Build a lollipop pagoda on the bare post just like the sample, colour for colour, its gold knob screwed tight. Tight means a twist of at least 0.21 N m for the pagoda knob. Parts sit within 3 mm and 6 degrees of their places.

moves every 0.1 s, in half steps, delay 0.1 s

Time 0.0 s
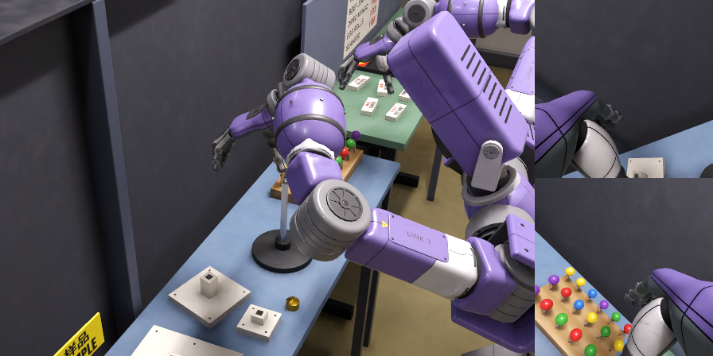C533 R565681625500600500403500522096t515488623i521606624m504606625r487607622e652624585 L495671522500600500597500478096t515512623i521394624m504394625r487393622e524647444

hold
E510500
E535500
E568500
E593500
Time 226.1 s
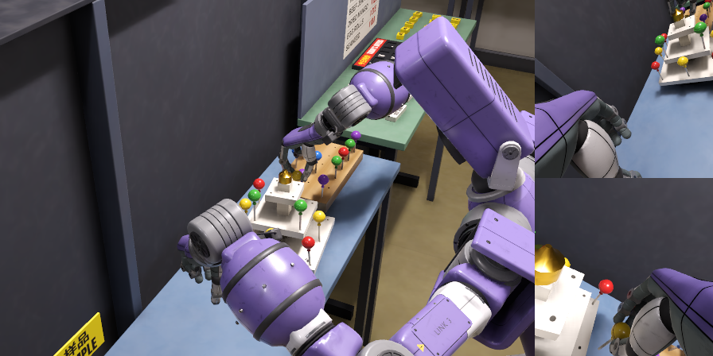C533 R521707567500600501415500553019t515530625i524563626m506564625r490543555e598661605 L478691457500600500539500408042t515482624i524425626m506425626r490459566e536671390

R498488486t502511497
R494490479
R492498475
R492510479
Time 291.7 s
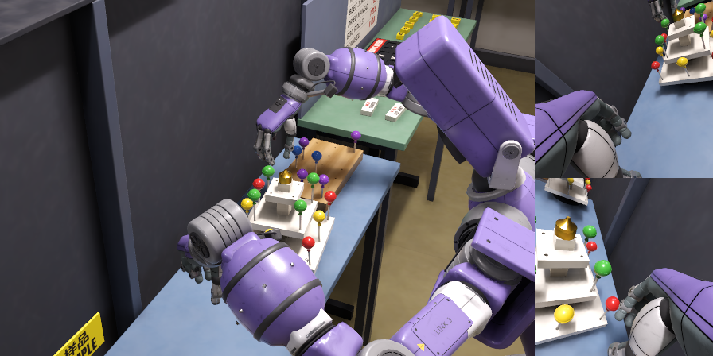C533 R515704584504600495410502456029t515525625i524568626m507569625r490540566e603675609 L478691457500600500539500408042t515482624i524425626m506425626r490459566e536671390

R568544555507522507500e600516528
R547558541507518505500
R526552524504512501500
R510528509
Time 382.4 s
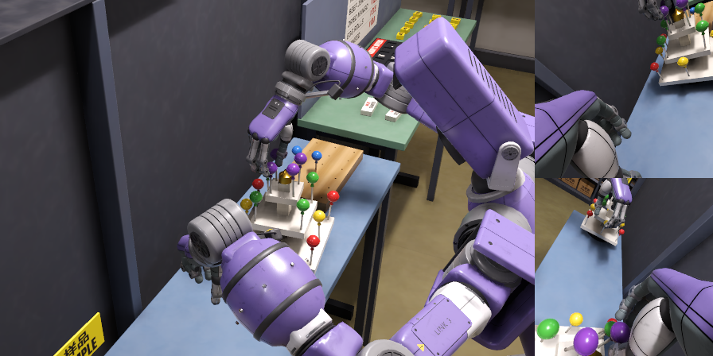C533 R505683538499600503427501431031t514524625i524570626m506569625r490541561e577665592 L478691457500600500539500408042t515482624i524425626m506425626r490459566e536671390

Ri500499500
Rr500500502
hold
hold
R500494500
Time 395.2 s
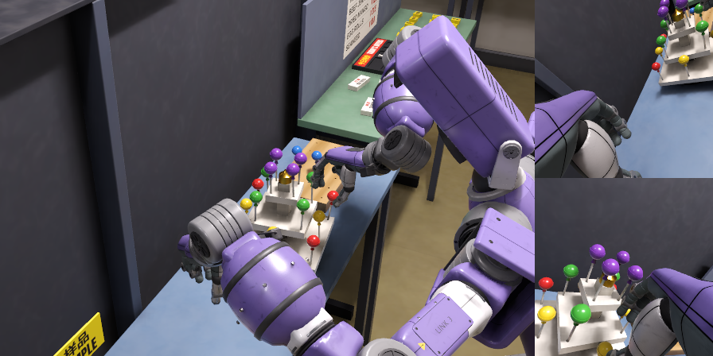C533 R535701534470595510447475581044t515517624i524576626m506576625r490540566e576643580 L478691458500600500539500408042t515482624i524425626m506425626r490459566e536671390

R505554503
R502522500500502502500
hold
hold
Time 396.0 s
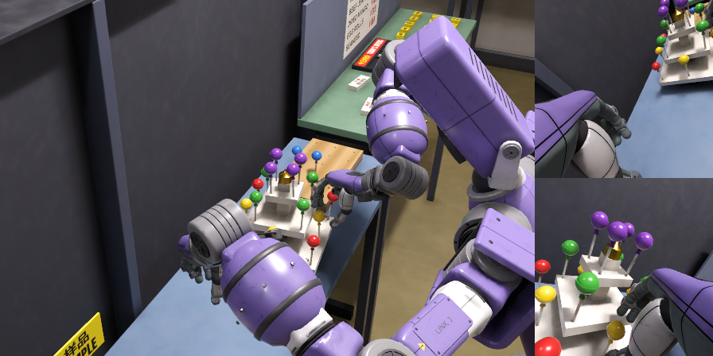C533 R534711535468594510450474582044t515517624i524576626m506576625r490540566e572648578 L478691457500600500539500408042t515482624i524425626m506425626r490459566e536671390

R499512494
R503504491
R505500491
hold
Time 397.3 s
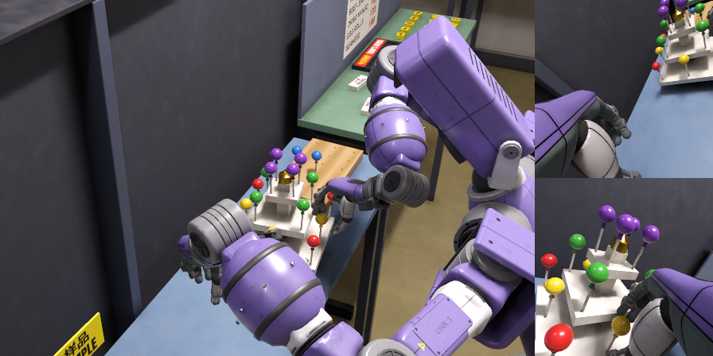C533 R535713532468594510450474582044t515517624i524576626m506576625r490540566e569649575 L478691457500600500539500408042t515482624i524425626m506425626r490459566e536671390

hold
R499498504
R497496507
R503488504
R506476501t500504500i500497500m500497500e512478500
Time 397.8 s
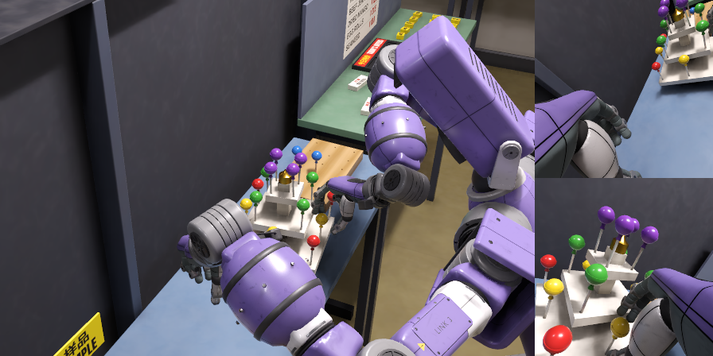C533 R535712533468594510450474582044t515517624i524576626m506576625r490540566e570649576 L478691457500600500539500408042t515482624i524425626m506425626r490459566e536671390

R505454507497504494500t500505500i500494500m500495500e531452503
R501438516494508487500t500503500i500498500m500499500e547440514
R497428531490512479500t500505499i500498499m500498499r500500498
R496430545489514473500t500501500i500499500m500499500r500500501
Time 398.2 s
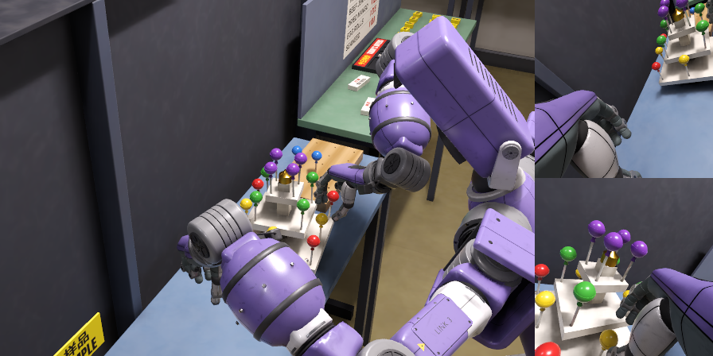C533 R536702535474596509451479585037t515521624i524573626m506573625r490540566e578639579 L478690457500600500539500408042t515482624i524425626m506425626r490459566e536671390

R490438559489514471500t500503500i500496500m500497500r500500499
R482452564489514471500t500502500i500497500m500498500r500500498
R474478563490512477500t500501500i500499500m500499500r500500501
R471500556493510483500t500499500i500501500
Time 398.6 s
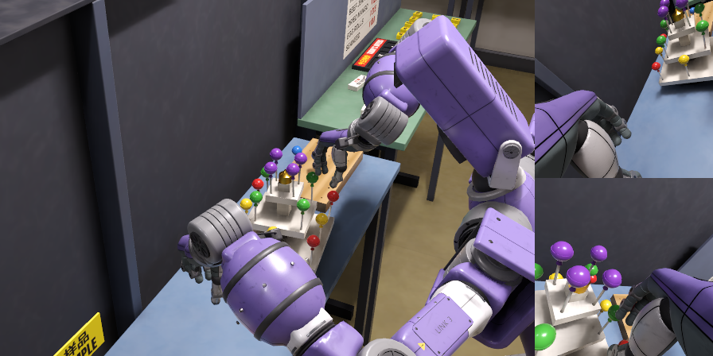C533 R534691547494600502458495591031t515524624i524569625m506571625r490541564e586639587 L478691457500600500539500408042t515482624i524425626m506425626r490459566e536671390

R480510536496506490500
hold
hold
hold
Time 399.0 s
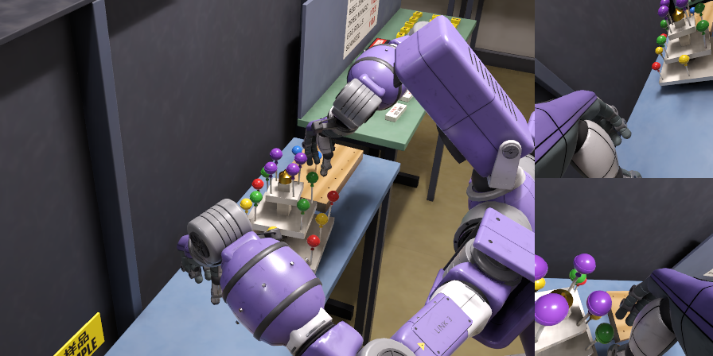C533 R531692553500600500461500592033t515523624i524570625m506571625r490540566e587641589 L478691457500600500539500408042t515482624i524425626m506425626r490459566e536671390

R498514502
R497526507
R495532509e499510504
R495526509
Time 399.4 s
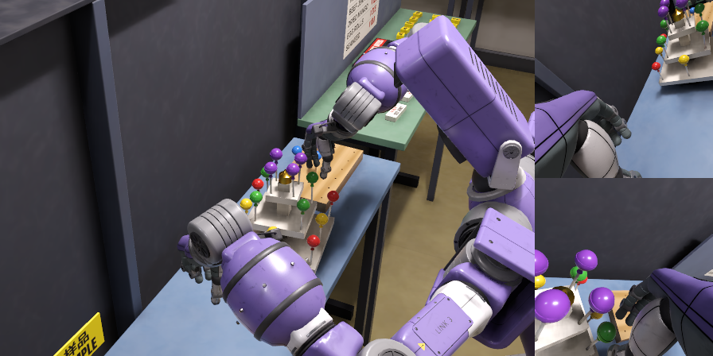C533 R530695554500600500461500592033t515523624i524570625m506571625r490540566e586643590 L478691457500600500539500408042t515482624i524425626m506425626r490459566e536671390

R495516507
R493506505
hold
R498500498
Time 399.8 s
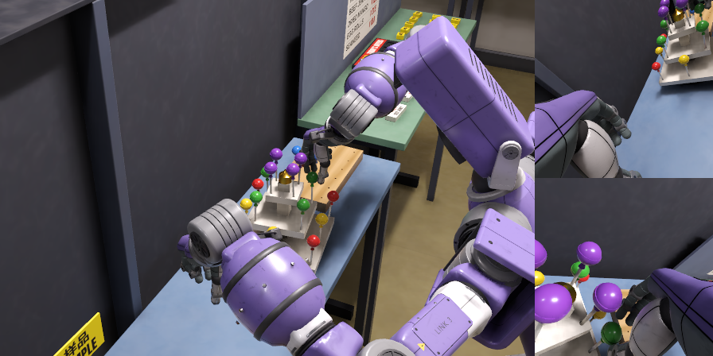C533 R529698555500600500461500592033t515523624i524570625m506571625r490540566e586644590 L478690457500600500539500408042t515482624i524425626m506425626r490459566e536671390

R498498488
R499498480
R498498478
R497500482
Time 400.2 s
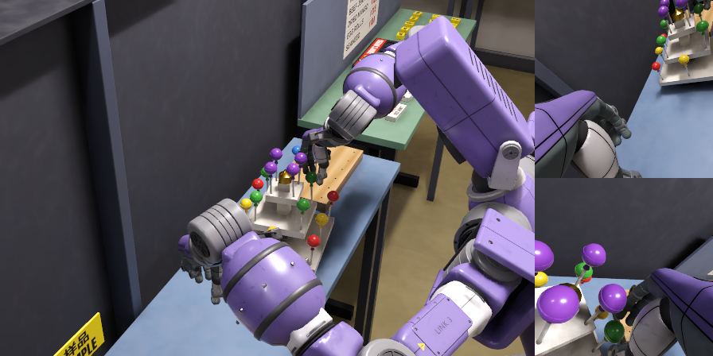C533 R529698552500600500461500592033t515523624i524570625m506571625r490540566e584643588 L478691457500600500539500408042t515482624i524425626m506425626r490459566e536671390

R498500486
R499498492
R499498496
hold
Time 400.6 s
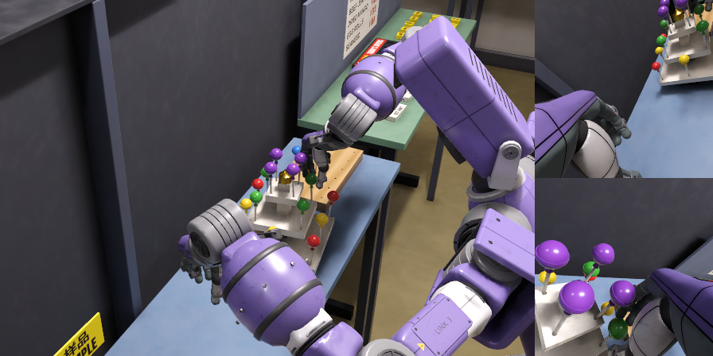C533 R528698550500600500461500592033t515523624i524570625m506571625r490540566e583643587 L478691457500600500539500408042t515482624i524425626m506425626r490459566e536671390

hold
hold
R499500496
R497502494
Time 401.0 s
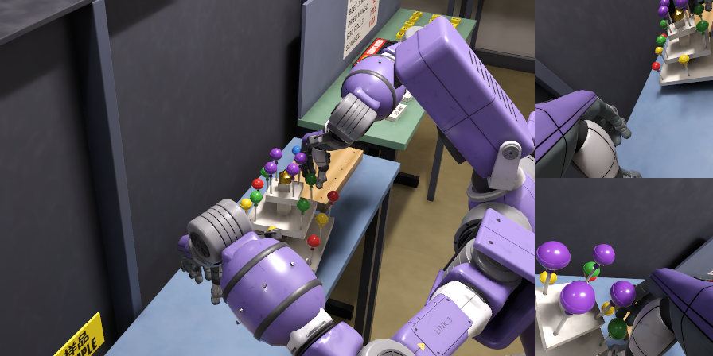C533 R528698549500600500461500592033t515523624i524570625m506571625r490540566e583643587 L478691457500600500539500408042t515482624i524425626m506425626r490459566e536671390

R499502494
R504500497
R506500499
R506500499
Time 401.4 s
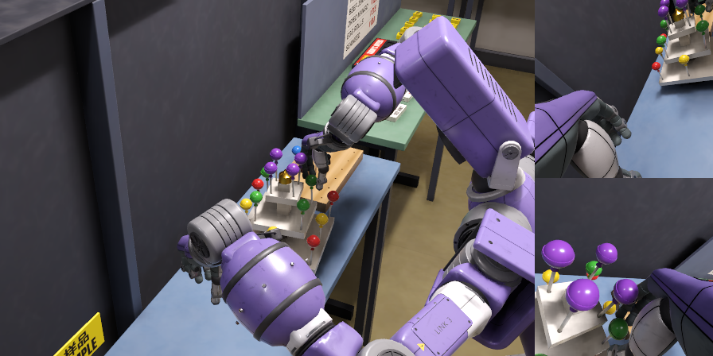C533 R529698549500600500461500592033t515523624i524570625m506571625r490540566e582643586 L478691457500600500539500408042t515482624i524425626m506425626r490459566e536671390

hold
hold
hold
R502500500
R504500499
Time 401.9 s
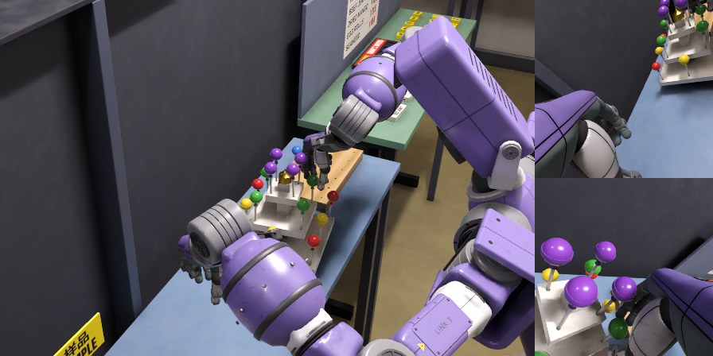C533 R529698548500600500461500592033t515523624i524570625m506571625r490540566e582643586 L478691457500600500539500408042t515482624i524425626m506425626r490459566e536671390

hold
R500500500500502500500
R496500501497508505500
R496500503493518509500
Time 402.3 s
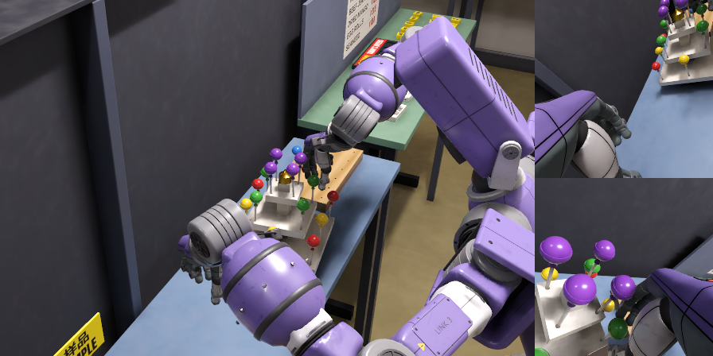C533 R529698548499600500462500593033t515523624i524570625m506571625r490540566e582643586 L478691457500600500539500408042t515482624i524425626m506425626r490459566e536671390

R497498505490524512500
R495498505490526514500
R495498507490526514500
R497500507492522512500e507498505
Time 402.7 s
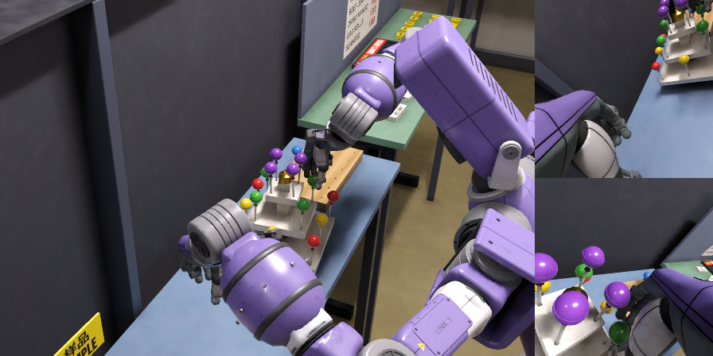C533 R528697549490599494478503597033t515523624i524570625m506571625r490540566e583644587 L478691457500600500539500408042t515482624i524425626m506425626r490459566e536671390

R499500508495512507500
R499498508498504502500
R501500508
hold
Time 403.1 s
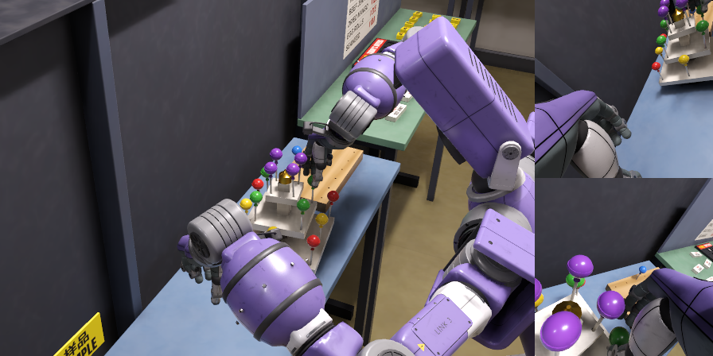C533 R528697551485599492486506599033t515523624i524570625m506571625r490540566e584644588 L478691457500600500539500408042t515482624i524425626m506425626r490459566e536671390

R500500502
hold
R500500500
hold
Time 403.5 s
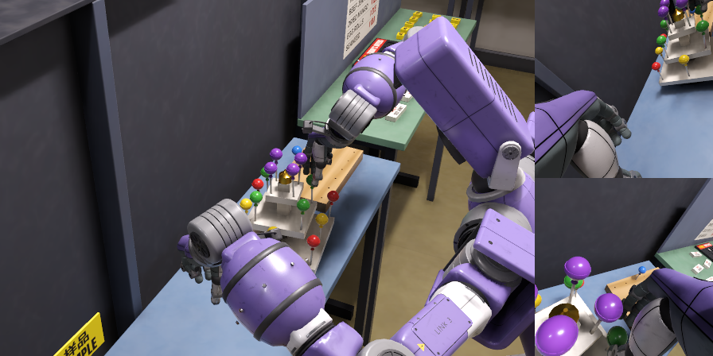C533 R528697551485599492485506599033t515523624i524570625m506571625r490540566e584644589 L478691457500600500539500408042t515482624i524425626m506425626r490459566e536671390

hold
R501500504
R501500508
R500500512
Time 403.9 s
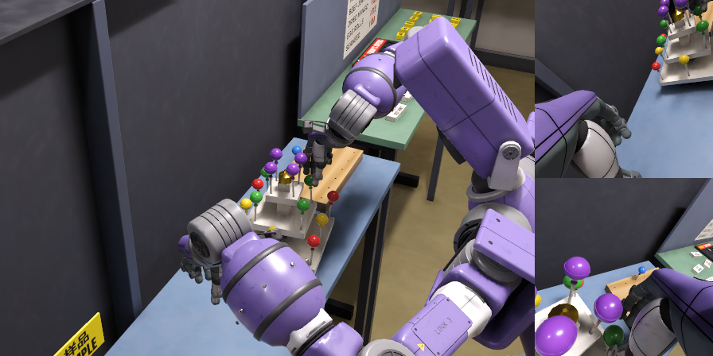C533 R528697552485599492485506599033t515523624i524570625m506571625r490540566e585644589 L478691457500600500539500408042t515482624i524425626m506425626r490459566e536671390

R500502510
R499502508
R501500504
R500500502
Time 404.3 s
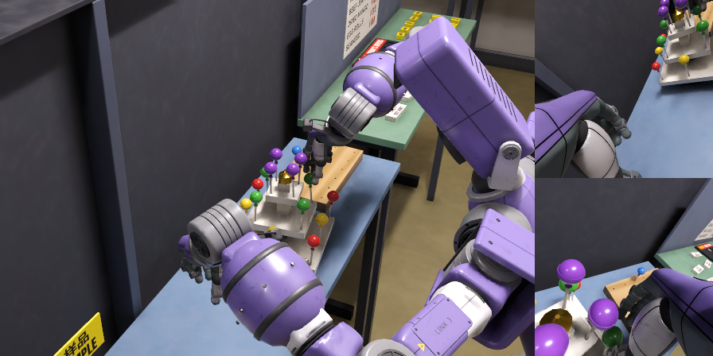C533 R528697553485599492485506599033t515522624i524570625m506571625r490540566e586644590 L478691457500600500539500408042t515482624i524425626m506425626r490459566e536671390

hold
R500502498502490502500
R499502496502480502500
R499502494503474504500
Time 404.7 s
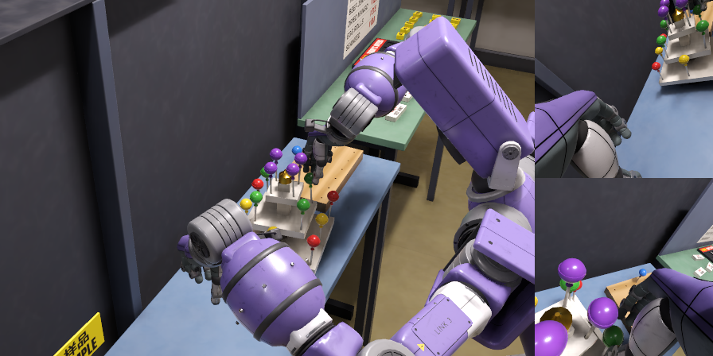C533 R528698553485599492479505598033t515523624i524570625m506571625r490540566e587645591 L478691457500600500539500408042t515482624i524425626m506425626r490459566e536671390

R499500494505470503500
R499500494505472503500
R501500494504476501500
R503500491502486502500
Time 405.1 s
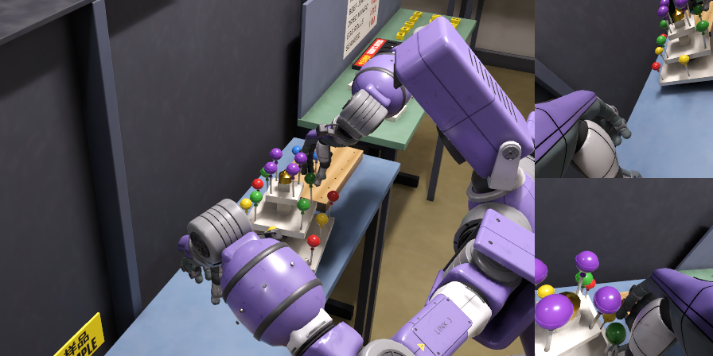C533 R528698552485599492460501592033t515523624i524570625m506571625r490540566e589646593 L478691457500600500539500408042t515482624i524425626m506425626r490459566e536671390

R504500489
R505500491
R503500493
hold
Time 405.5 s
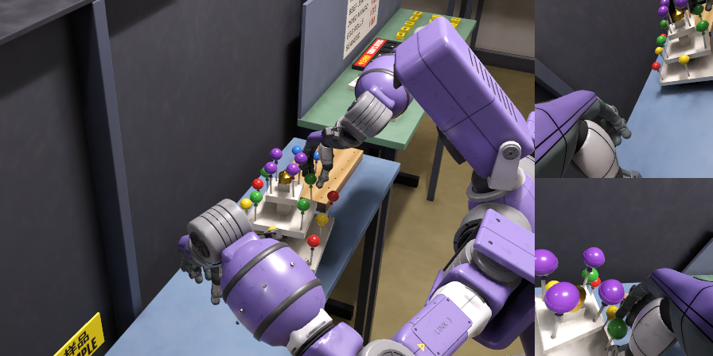C533 R529698550484598492458501591033t515523624i524570625m506571625r490540566e589645593 L478691457500600500539500408042t515482624i524425626m506425626r490459566e536671390

hold
hold
R494500501
R488500500e498496498
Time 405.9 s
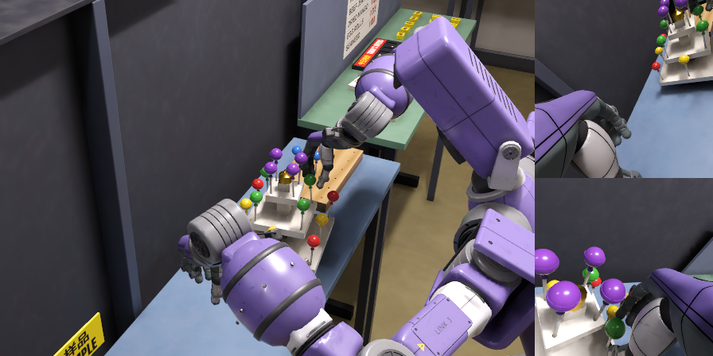C533 R528698550484598492458501591033t515523624i524570625m506571625r490540566e588645593 L478691457500600500539500408042t515482624i524425626m506425626r490459566e536671390

R484502501e495496495
R484500501
R491500506500498500500
R498500511
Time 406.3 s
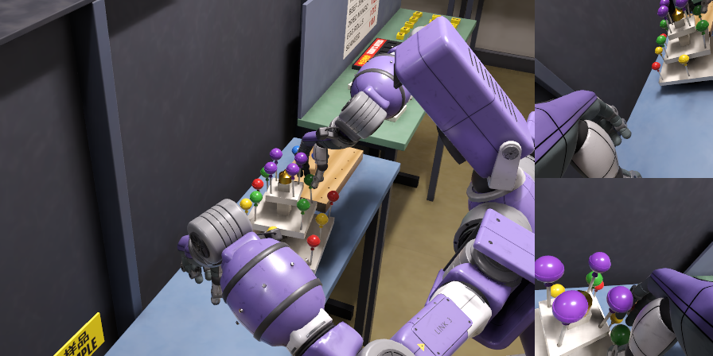C533 R525698550485598492458501591033t515523624i524570625m506571625r490540566e588645592 L478691457500600500539500408042t515482624i524425626m506425626r490459566e536671390

R502500512
R504500510
R503500508
R501500506
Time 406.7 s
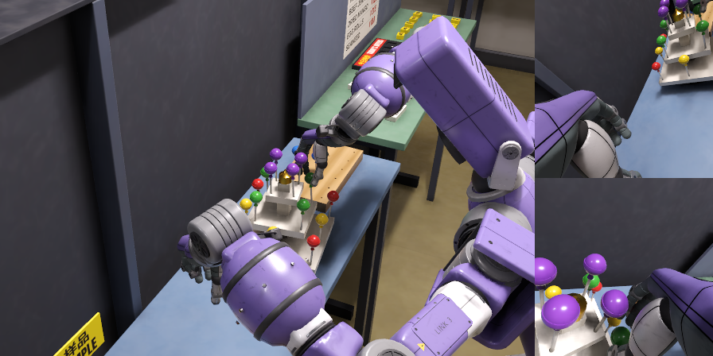C533 R526698552484598492457501590033t515523624i524570625m506571625r490540566e589646594 L478691457500600500539500408042t515482624i524425626m506425626r490459566e536671390

R501500504
hold
hold
hold
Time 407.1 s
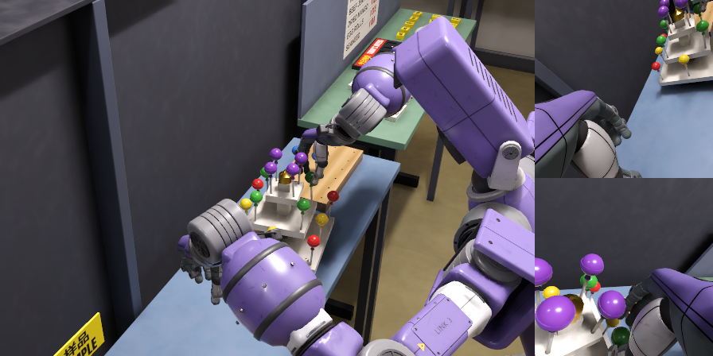C533 R526698553485598492457501590033t515523624i524570625m506571625r490540566e590646594 L478691457500600500539500408042t515482624i524425626m506425626r490459566e536671390

R507500495
R512500490
R512500488
R507500491
R503500493
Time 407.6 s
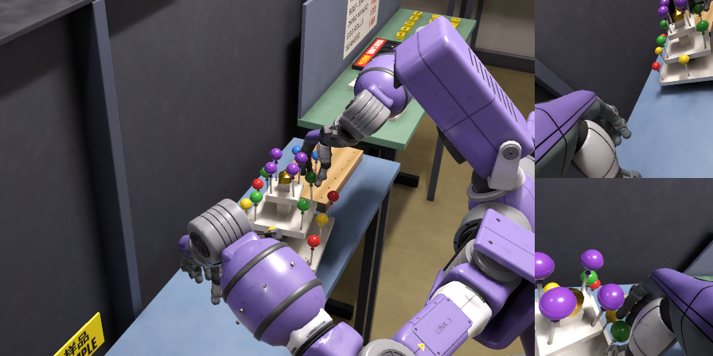C533 R528698551484598492457501590033t515523624i524570625m506571625r490540566e589645594 L478691457500600500539500408042t515482624i524425626m506425626r490459566e536671390

R503500495
hold
hold
hold
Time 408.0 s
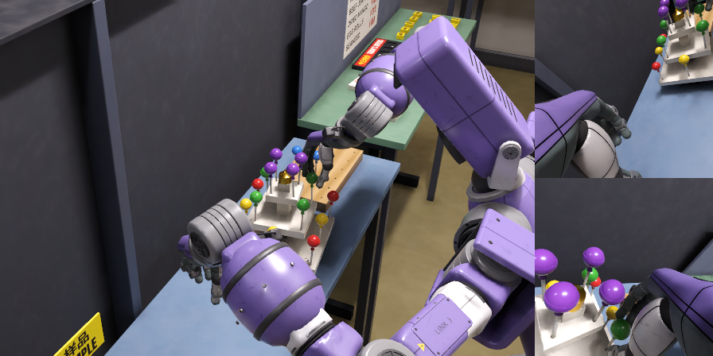C533 R529698550485598492457501590033t515523624i524570625m506571625r490540566e589645593 L478691457500600500539500408042t515482624i524425626m506425626r490459566e536671390

R501500496
R503500493
R505500493
R503500495
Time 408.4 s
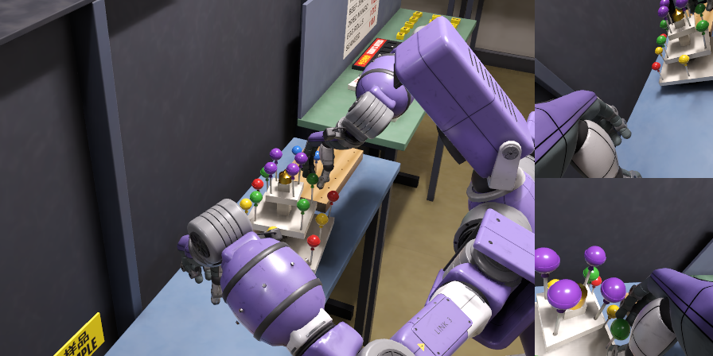C533 R529698549485598492457501590033t515523624i524570625m506571625r490540566e589645593 L478691457500600500539500408042t515482624i524425626m506425626r490459566e536671390

hold
hold
hold
R500500500
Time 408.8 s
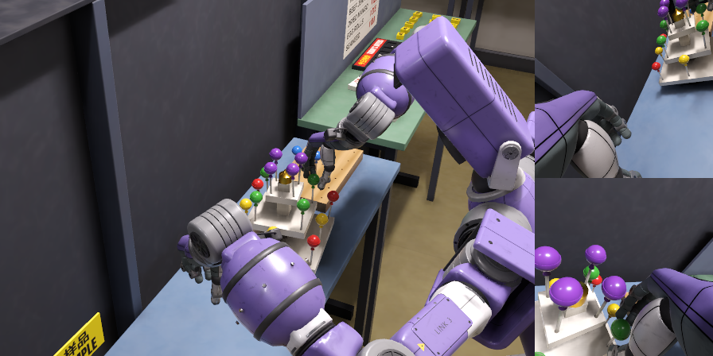C533 R529698549485598492457501590033t515523624i524570625m506571625r490540566e589645593 L478691457500600500539500408042t515482624i524425626m506425626r490459566e536671390

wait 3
R498498502
R499494506
R501482506
R501468508
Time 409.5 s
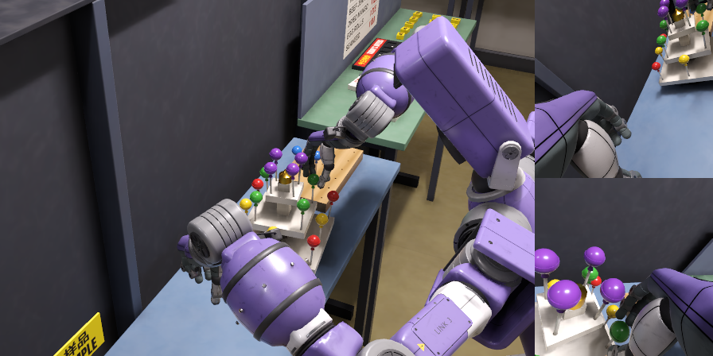C533 R529696550485598492457501590033t515523624i524570625m506571625r490540566e589644593 L478691457500600500539500408042t515482624i524425626m506425626r490459566e536671390

R497464519494498501500
R488472535488496502500e537504526
R476490559476492502500e552526544
R468512574470488503500
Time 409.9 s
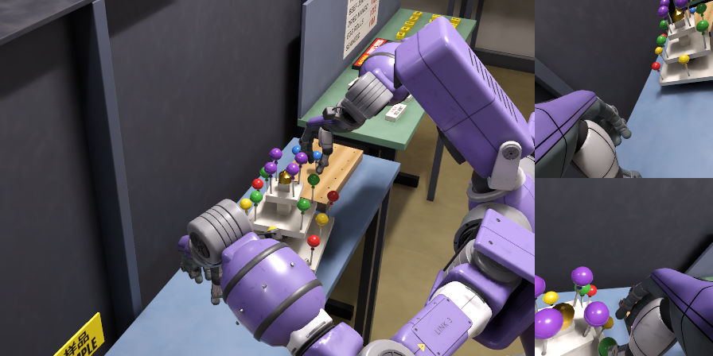C533 R527691556484597482455509589033t515523624i524570625m506571625r490540566e597646598 L478691457500600500539500408042t515482624i524425626m506425626r490459566e536671390

R471542570466486506500
R478566552466486506500
R489580530468486505500
R494578515474490504500
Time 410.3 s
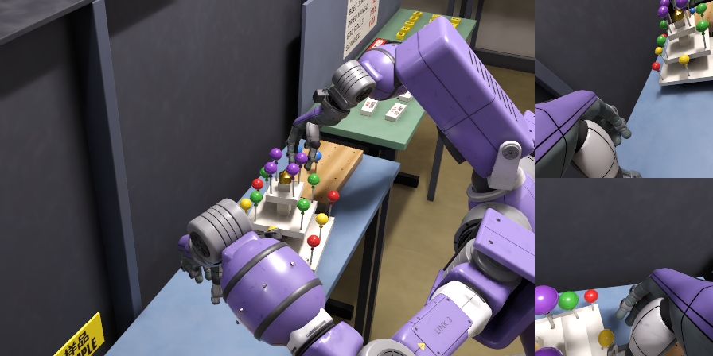C533 R522702567484590459445527579033t515523624i524570625m506571625r490540566e607660608 L478691458500600500539500408042t515482624i524425626m506425626r490459566e536671390

R499552506484494503500
hold
hold
hold
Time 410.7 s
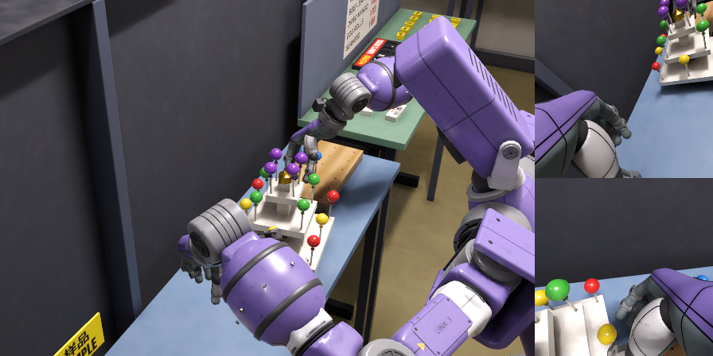C533 R522708567485586452443532576033t515523624i524570625m506571625r490540566e609665610 L478691457500600500539500408042t515482624i524425626m506425626r490459566e536671390

R495516495e493496497
R492530489
R490534488
R490528490
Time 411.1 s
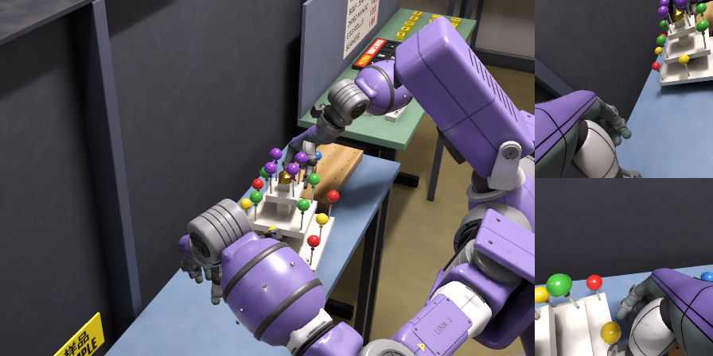C533 R520713566485586452443532576033t515523624i524570625m506571625r490540566e607666609 L478691457500600500539500408042t515482624i524425626m506425626r490459566e536671390

R491518495
R492506501
R494500503
R498498500
